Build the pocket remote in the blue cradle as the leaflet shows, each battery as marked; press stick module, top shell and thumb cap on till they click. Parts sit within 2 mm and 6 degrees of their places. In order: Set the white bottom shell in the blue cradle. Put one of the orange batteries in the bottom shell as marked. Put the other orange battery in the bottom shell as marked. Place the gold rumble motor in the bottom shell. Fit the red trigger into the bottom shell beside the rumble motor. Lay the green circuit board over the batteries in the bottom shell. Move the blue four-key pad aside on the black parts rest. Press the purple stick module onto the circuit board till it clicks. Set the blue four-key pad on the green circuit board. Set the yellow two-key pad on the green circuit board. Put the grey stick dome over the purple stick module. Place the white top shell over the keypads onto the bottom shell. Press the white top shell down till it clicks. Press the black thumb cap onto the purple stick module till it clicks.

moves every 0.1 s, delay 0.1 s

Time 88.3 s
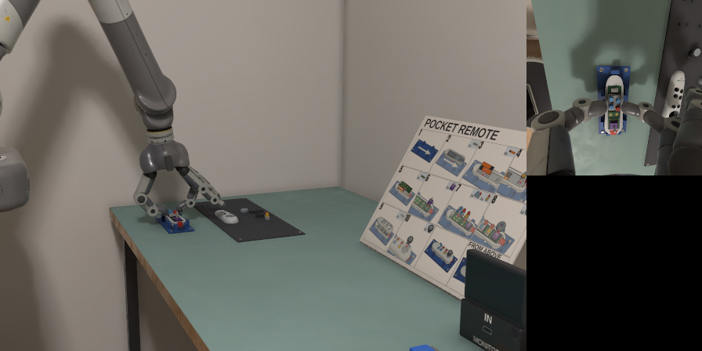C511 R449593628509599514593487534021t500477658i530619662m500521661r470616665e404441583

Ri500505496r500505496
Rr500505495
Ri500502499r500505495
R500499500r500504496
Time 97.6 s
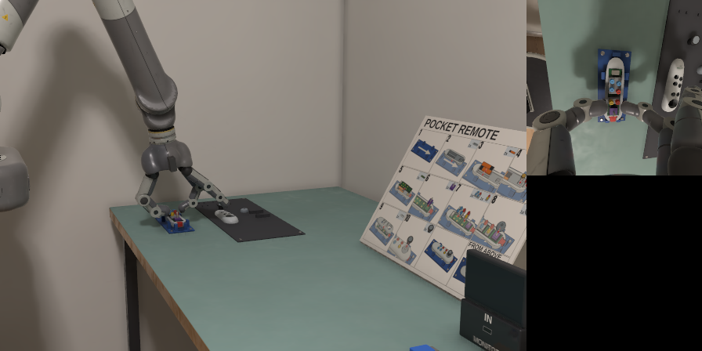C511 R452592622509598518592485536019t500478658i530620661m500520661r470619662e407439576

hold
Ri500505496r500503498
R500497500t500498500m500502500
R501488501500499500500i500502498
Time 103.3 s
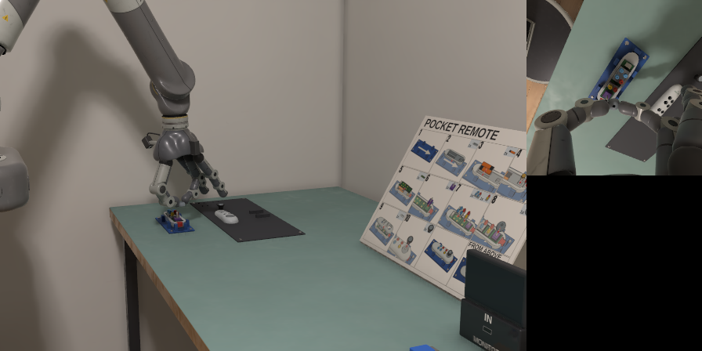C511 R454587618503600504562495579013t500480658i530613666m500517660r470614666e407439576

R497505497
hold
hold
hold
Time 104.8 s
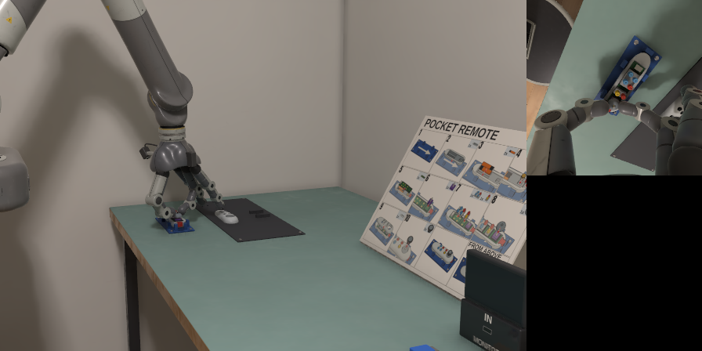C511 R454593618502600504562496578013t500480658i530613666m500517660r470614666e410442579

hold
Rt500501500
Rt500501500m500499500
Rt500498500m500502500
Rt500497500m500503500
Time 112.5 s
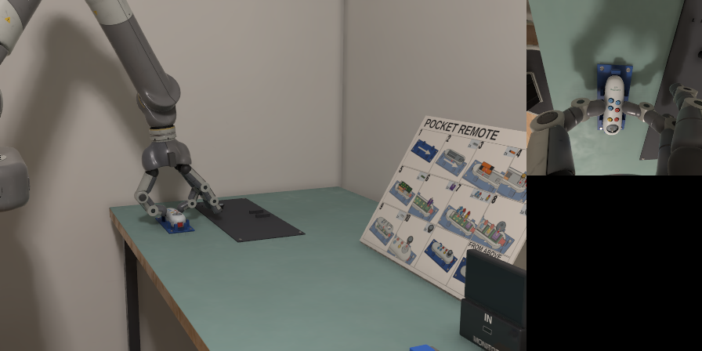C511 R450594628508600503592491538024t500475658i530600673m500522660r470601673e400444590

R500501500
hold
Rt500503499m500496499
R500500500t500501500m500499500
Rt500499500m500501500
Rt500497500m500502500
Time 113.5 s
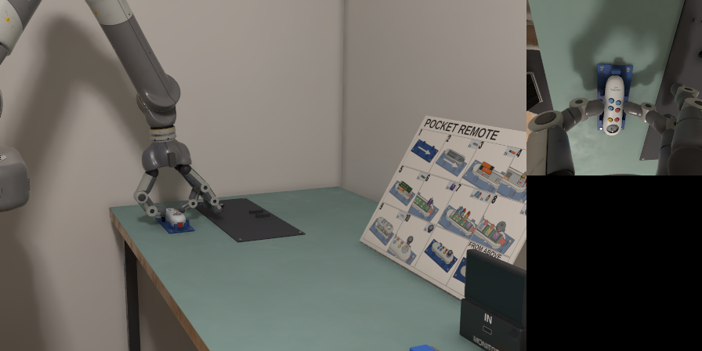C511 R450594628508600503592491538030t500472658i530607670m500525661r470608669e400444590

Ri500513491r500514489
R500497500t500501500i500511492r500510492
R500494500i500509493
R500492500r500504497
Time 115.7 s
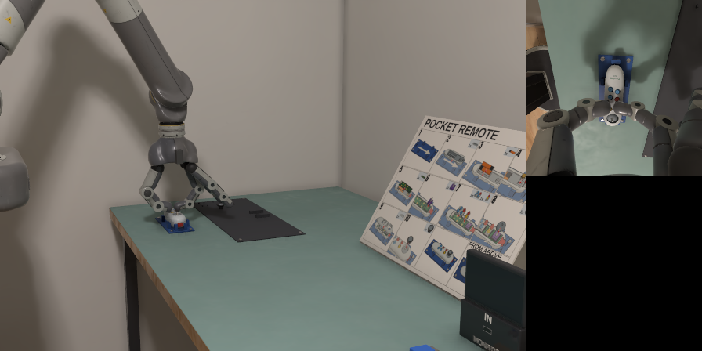C511 R451592625500600501593499537002t500483657i530624657m500508659r470624657e404444588

R500510500t500504501m500501501
R500512500
R500513500
R501514500m500502502
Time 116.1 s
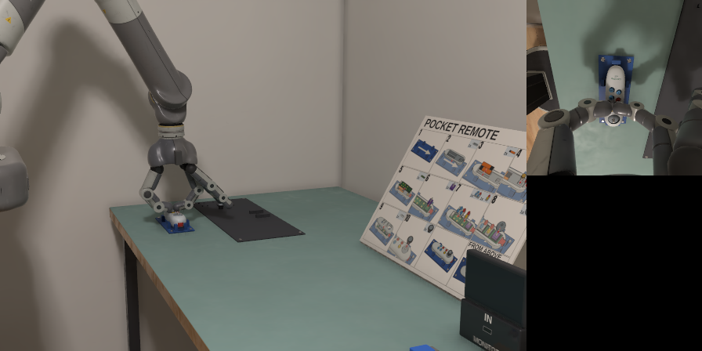C511 R451592625500600501593499537000t500486656i530624657m500508658r470624657e405444588

R501514500m500503503
hold
Rt500501503m500504504
hold
Rt500499502m500500502r500499501
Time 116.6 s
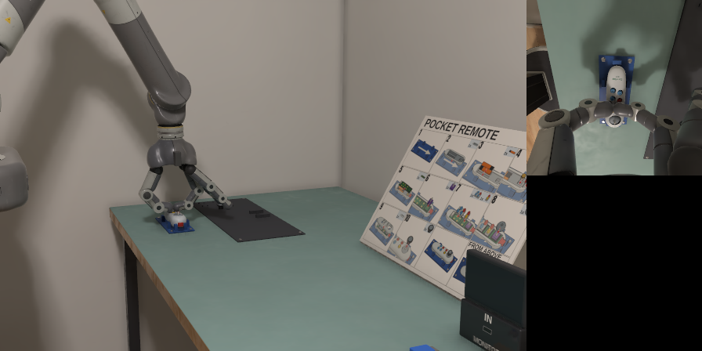C511 R451593625501600501593499536000t500486654i530624657m500509656r470624657e405444588

R502513500t500505499i500496503m500490496r500494505
Rt500511495i500493506m500481490r500493506
Rt500513495i500493506m500479489r500492506
R501509500t500511497i500494504m500483492r500495504
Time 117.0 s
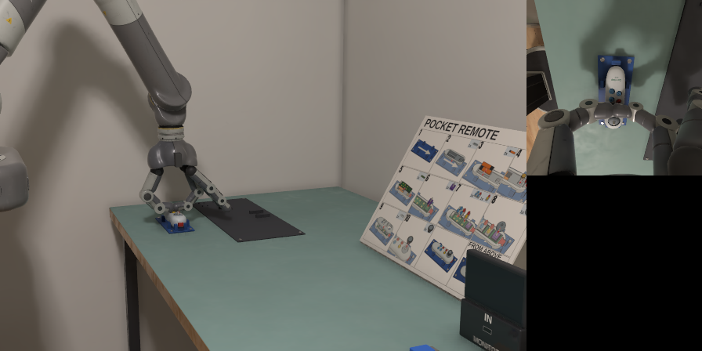C511 R451593625501600501593499537000t500488652i530619662m500505653r470618662e405445588

R501504499t500506500i500499500m500491497r500500501
R500499499t500498504i500506495m500504504r500506495
R500493499t500494505i500509493m500511506r500508493
R500490499t500494504m500511505
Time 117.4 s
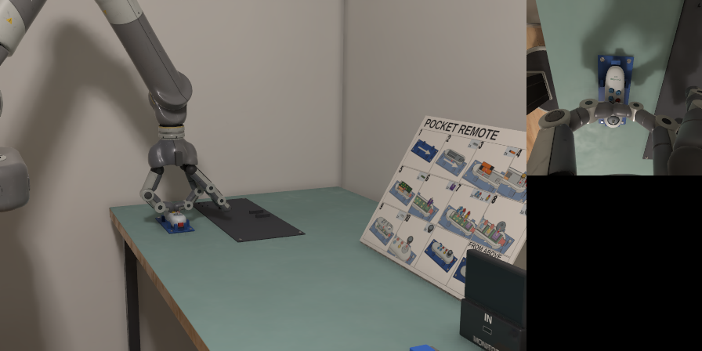C511 R451592625500600501593499537000t500486656i530621660m500509657r470621660e404444587

R500492500
R500496500
Ri500501499
hold
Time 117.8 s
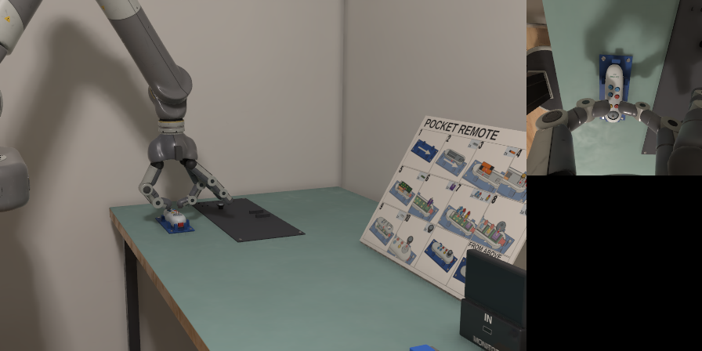C511 R451590625500600501593500537012t500482658i530624657m500516660r470624657e403443586

hold
R505495507t500499500m500501500
R510490515500499500500t500495500m500505500
R518493527
R526498538500499499500
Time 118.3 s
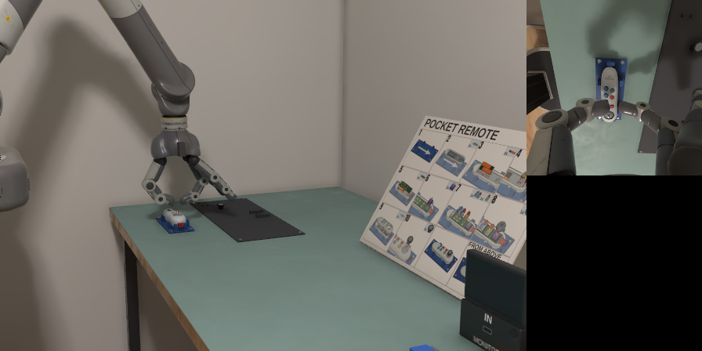C511 R454587629500600501593500538016t500479658i530625657m500519660r470624657e404444589

R530502544500498499500m500501500
R530502545
R528503542500499499500
R526506539
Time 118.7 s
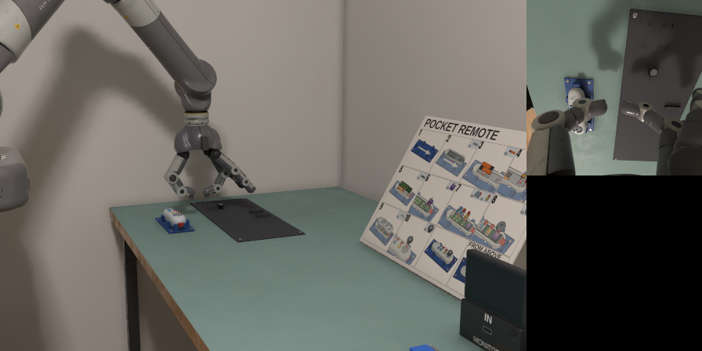C511 R467587649501600500592499539021t500477658i530625657m500521660r470624657e411456599

R521509533501499499500
R516511524
R509512513501499499500
R504511505
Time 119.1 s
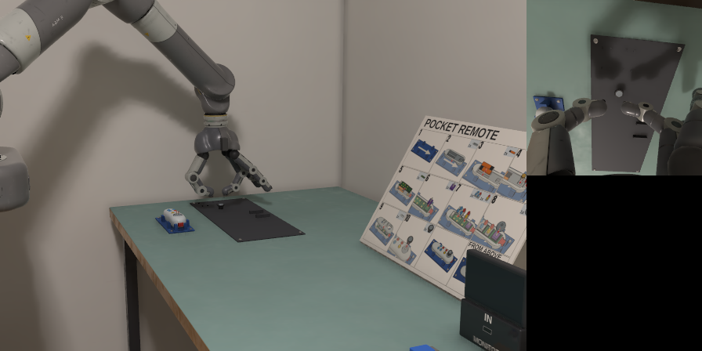C511 R475591661501600500591499541021t500477658i530625657m500521660r470624657e416467606

R501507501
R500502500501500500500
hold
hold
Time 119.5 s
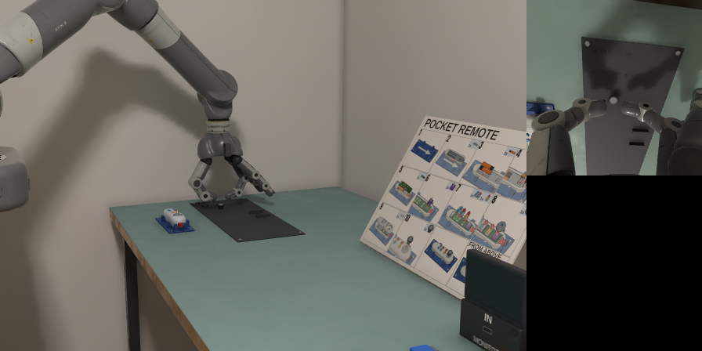C511 R476594662501600501591499541021t500477658i530625657m500521660r470624657e416468606

hold
R500503500
R500506500
R500507500
R500506500
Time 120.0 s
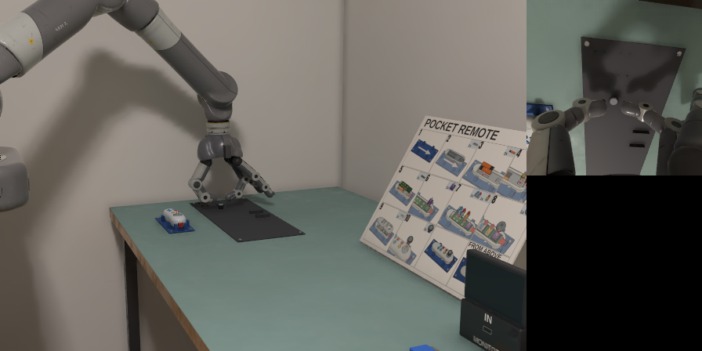C511 R476596662501600501591498541021t500477658i530625657m500521660r470624657e417469607

R500505500
R500503500
hold
R500500499
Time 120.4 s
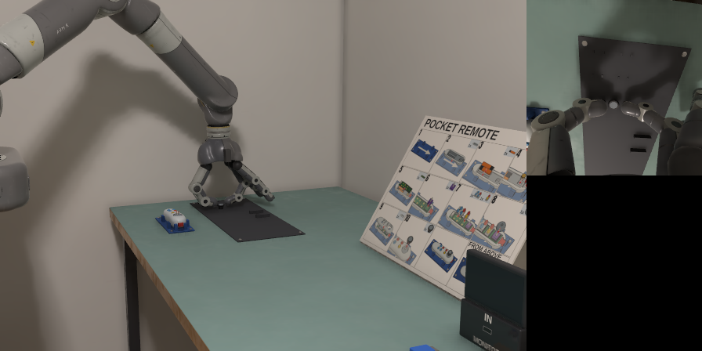C511 R476597662501600501591499541021t500477658i530625657m500521660r470624657e417470607

hold
hold
Rt500505500m500496500
Rt500506500m500495500
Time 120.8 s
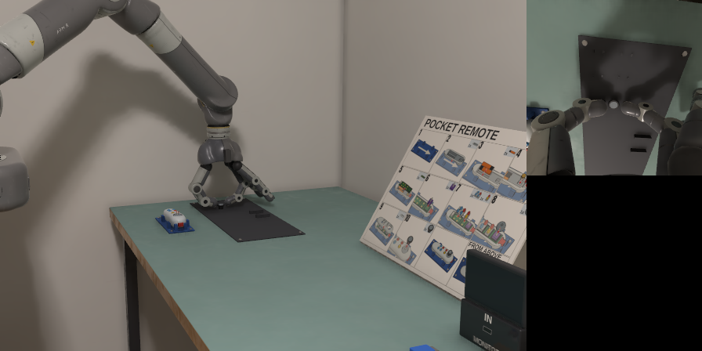C511 R476597662501600501591498541020t500477658i530625657m500520660r470624657e417469607

Rm500495500
Rt500504500m500495500
Rt500503500m500495500
Rt500499500i500499501m500498499r500499501
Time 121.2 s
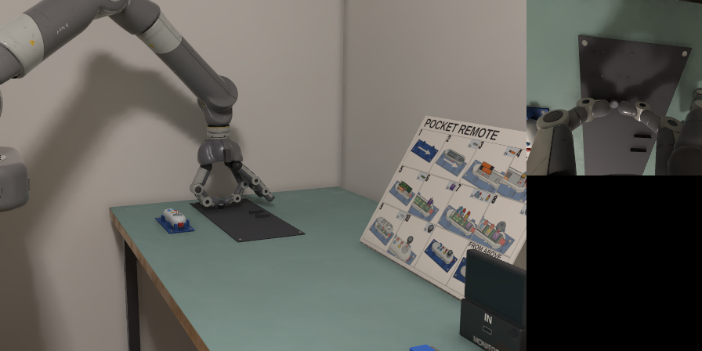C511 R476597662501600501591498541011t500482658i530625657m500516661r470624657e417469607

Rt500499499i500495505m500498498r500496503
R500501500i500493506r500495504
Rt500502499m500497499r500495504
Rr500497503
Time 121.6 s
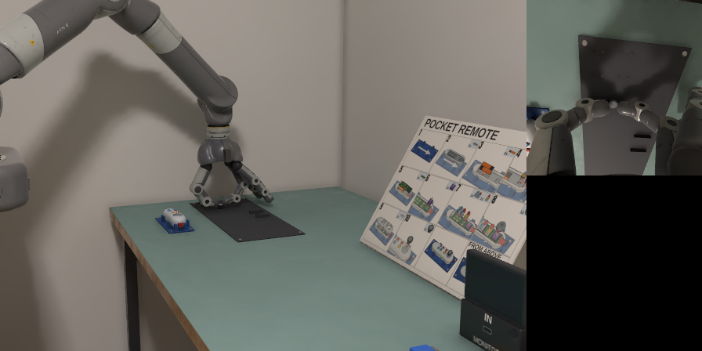C511 R476597662501600501591498541011t500481658i530618662m500515660r470619661e417469607

Ri500496503r500497503
R500498500t500503499m500496499r500496503
R500488499t500504498i500496503m500495498r500495504
R498478495r500496503
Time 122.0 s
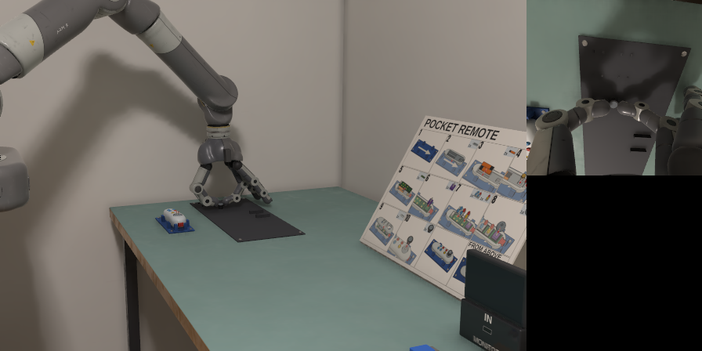C511 R476595662501600501591498541010t500482658i530615665m500515661r470616664e417468606

R489475478e486473486
R480478461500501500500i500498501m500494497r500498502
R475484450499502501500t500504498i500497502m500493497r500497502
R474491446t500505498i500496502m500492496r500496503
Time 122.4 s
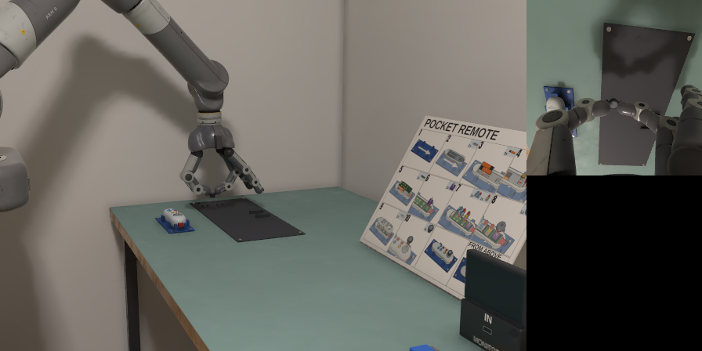C511 R468586647502600501592498540010t500482658i530612667m500515661r470613666e410454597

R474497446i500495503r500497502
R474498449499501501500t500506497i500495503m500490495r500496502
R478500456t500507497i500496503
R483502465498501501500t500507496i500495503m500489494r500496502
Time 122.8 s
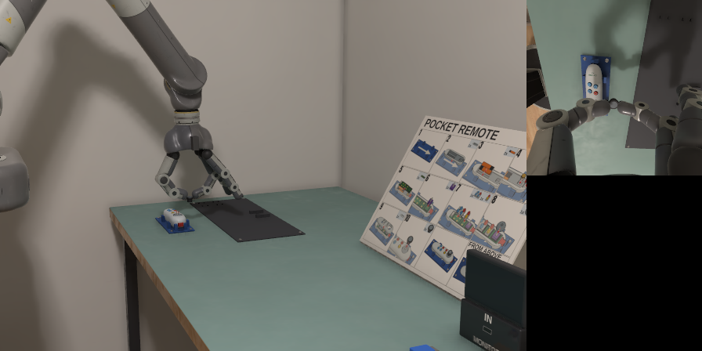C511 R458585625501600501592499539010t500482658i530607670m500515661r470608670e404442585

R488503476i500495503m500488493r500494503
R493504485t500508496i500495503m500487493r500494504
R497503493499500501500i500495502m500486492r500494504
R499501498t500509495i500495502m500485492r500494503
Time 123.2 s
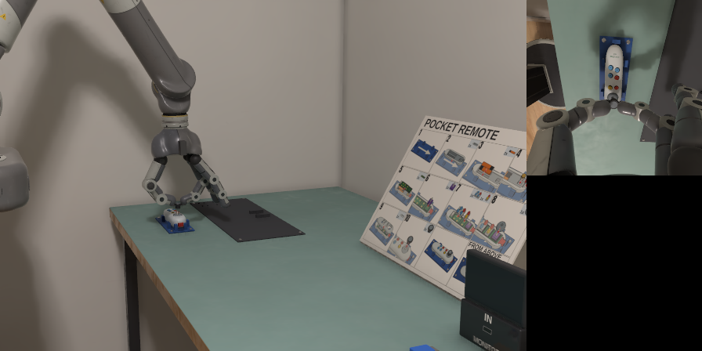C511 R454586618500600499592500538010t500482658i530600674m500515661r470601674e403440582

Ri500495502
hold
Ri500497502r500497501
hold
hold
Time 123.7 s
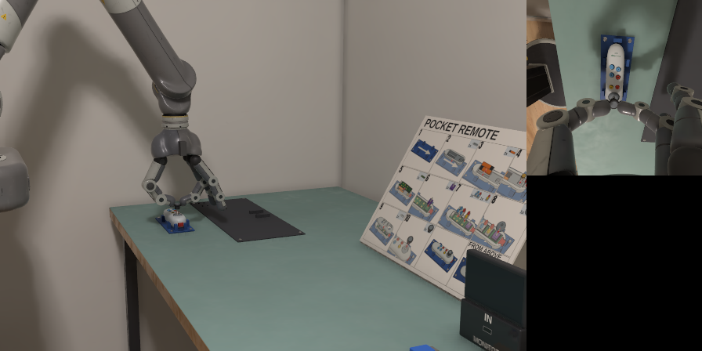C511 R454586618500600499592500538010t500482658i530596676m500515661r470596676e403441583

R500503500
R500505499
R500505500
R500504500
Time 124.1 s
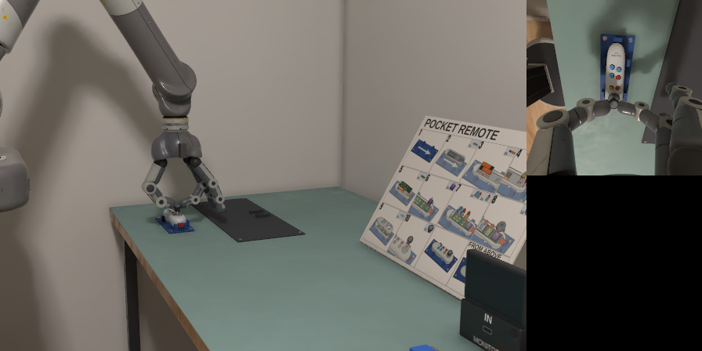C511 R454588617500600499592501538010t500482658i530595676m500515661r470595676e404441583

R500505500
R500505500
R500505500
R499506500
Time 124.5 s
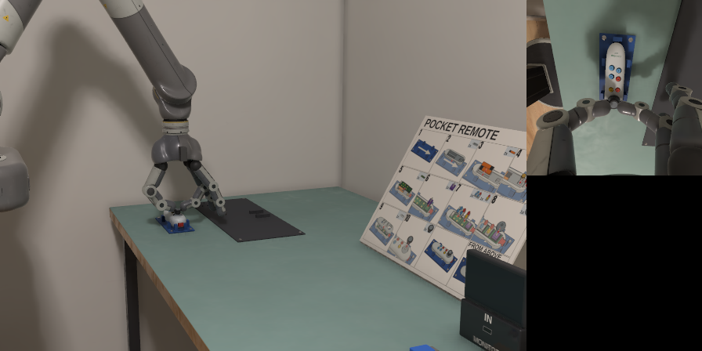C511 R454590618500600499592500538009t500482658i530595676m500515661r470595676e405442584

R500506500t500508496m500486492
Rt500505498i500502499m500490495r500502499
Rt500503499i500507496m500494497r500507497
Ri500511494r500511494
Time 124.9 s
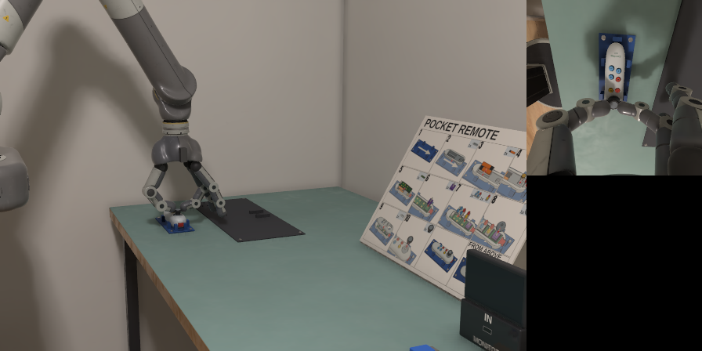C511 R454590618500600499592500538010t500482657i530597675m500515660r470597675e405442584

Ri500512493r500512494
Ri500510494m500494498r500510494
hold
R499502500i500505497r500504497
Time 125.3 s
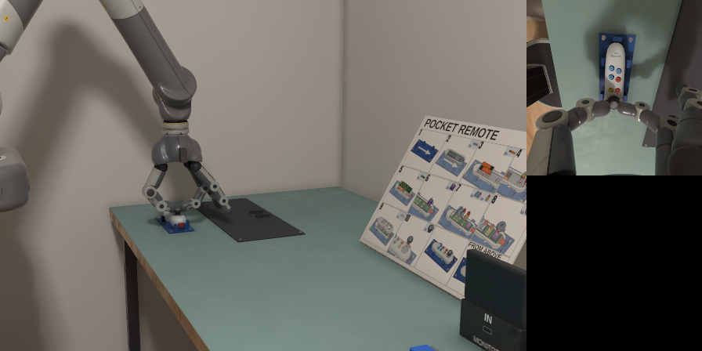C511 R454590618500600499592500538010t500482657i530609668m500515659r470610668e405442584

R499500500
R499500500
R499500501
hold
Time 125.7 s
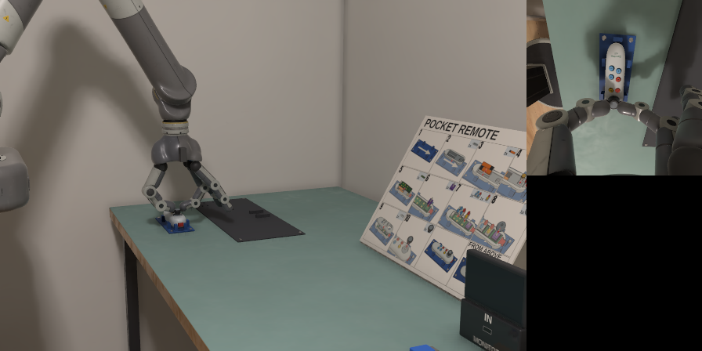C511 R454590618500600499592500538010t500482658i530612666m500515660r470612666e405442584

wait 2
Rt500502499m500497499
Rt500500499m500499500
Rt500498500m500502500
Rt500497500m500503500
Rt500496500m500505500
Rt500497500i500502499r500502499
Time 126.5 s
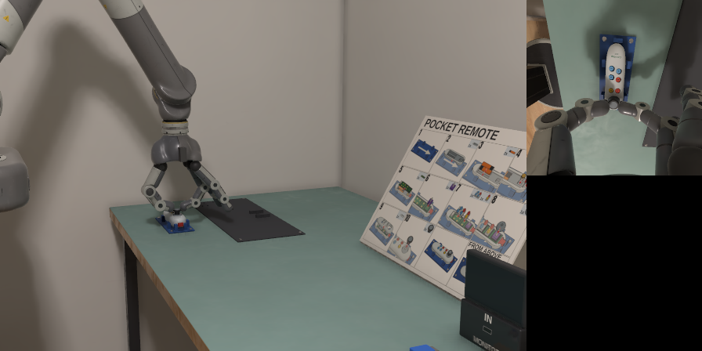C511 R454590618500600499592501538015t500479658i530612666m500517660r470612666e405442584

Ri500507495r500507495
Ri500509493r500509493
Ri500508493r500509493
Ri500506495
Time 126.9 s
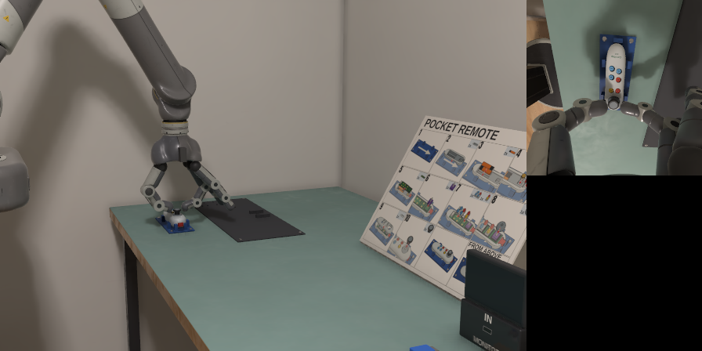C511 R454590618500600499592501538019t500477658i530621660m500520660r470620660e405442584

R500498500r500504497
R500495500i500502498
R500493500
R500491500
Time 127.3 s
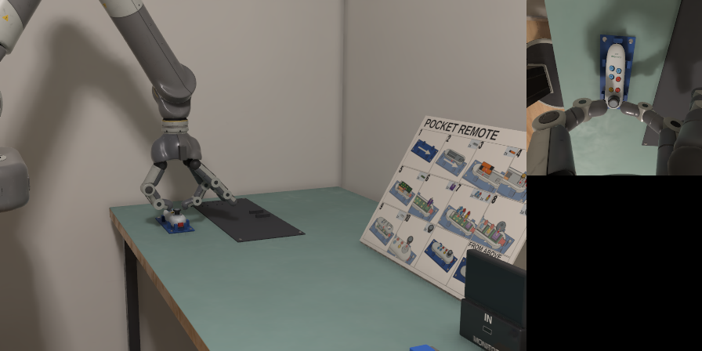C511 R454588618500600499592501538019t500477658i530624657m500520660r470624657e404441583

R500492500
Ri500501500
hold
hold
